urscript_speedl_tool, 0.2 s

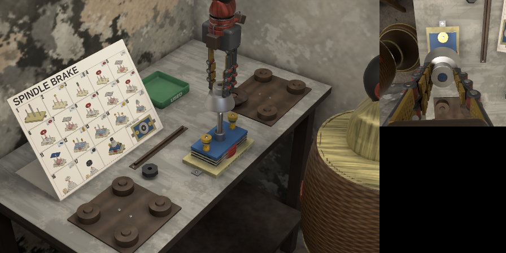R 76 830 1346, 0 100 -1, -80 0 60, 38. Base. Camera 1072, 0 58 81, 100 1 0

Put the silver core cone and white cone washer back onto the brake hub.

speedl(in_tool([-0.025, 0.010, 0.027, 0.00, 0.00, 0.00]), a=5)
rq_move(198)
set_base([0.000, 0.000, 0.00])
